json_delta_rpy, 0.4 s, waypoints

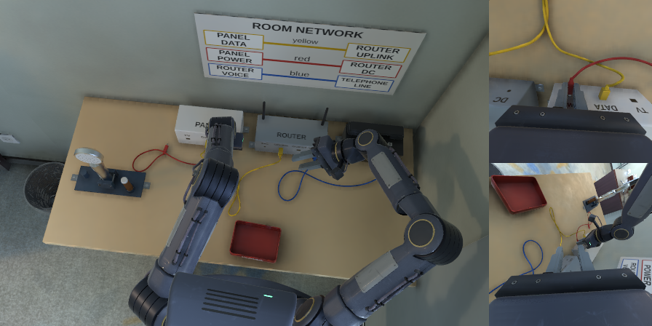R 504 -116 241, -4 78 -63, 35 60 72, 29. L 607 119 54, 17 0 -99, -2 100 0, 10. Base. Camera -26 -39 1471, 38 6 -92, 13 -99 -1

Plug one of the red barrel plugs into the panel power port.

{"right": {"position": {"x": 0.3, "y": 0.2, "z": -0.1}, "rotation": {"roll": 0.0, "pitch": 0.0, "yaw": 0.1}}, "left": {"position": {"x": 10.9, "y": 0.3, "z": 0.6}, "rotation": {"roll": 0.0, "pitch": -0.2, "yaw": 0.1}, "grip": 0.00}, "base": {"forward": 0.0, "left": -0.1, "turn_left": 0.0}}
